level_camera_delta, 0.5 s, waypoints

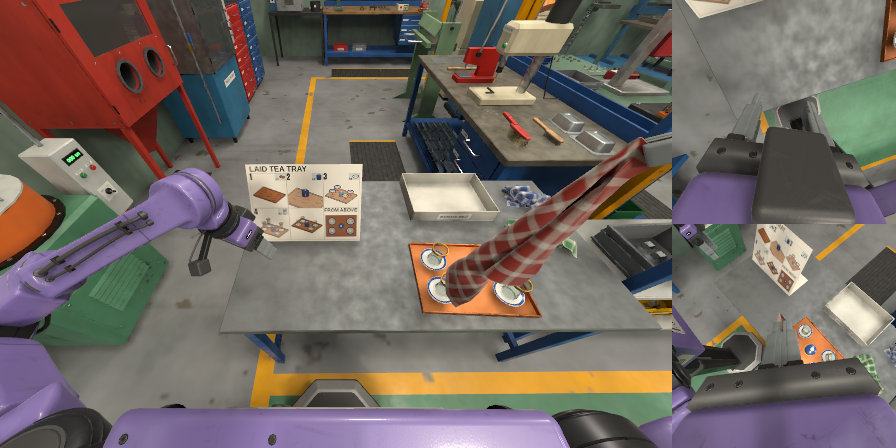R 379 144 234, -53 71 47, 56 -12 82, 2. L -179 436 293, 22 95 20, 89 -12 -43, 57. Base. Head 0 50. Camera 1542, 0 77 64, 100 0 0

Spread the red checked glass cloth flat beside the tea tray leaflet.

R400500500501486501499 L508518516524539484500 B500500500
